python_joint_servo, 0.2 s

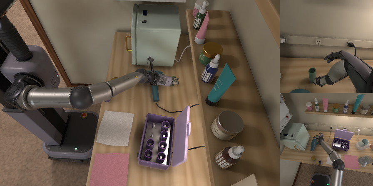R joints 106 12 57 66 -121 -29 127, 710 66 912, 35 62 -71, 91 -41 8, 60, tips 13 3 105, 20 75 106, 5 76 105, -8 34 56. Torso joints 666. Camera 574 -549 1693, -2 55 -84, 100 5 1
arm.servo_j([1.859, 0.202, 0.995, 1.159, -2.118, -0.501, 2.211])
arm.gripper.move(0.060)
arm.move_thumb(0.013, 0.003, 0.105)
arm.move_index(0.020, 0.075, 0.106)
arm.move_middle(0.005, 0.076, 0.105)
arm.move_ring(-0.008, 0.034, 0.056)
torso.move(0.666)

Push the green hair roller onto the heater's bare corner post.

arm.servo_j([1.802, 0.182, 0.988, 1.105, -2.173, -0.471, 2.250])
arm.move_index(0.020, 0.076, 0.106)
arm.move_middle(0.005, 0.075, 0.105)
arm.move_ring(-0.009, 0.034, 0.055)
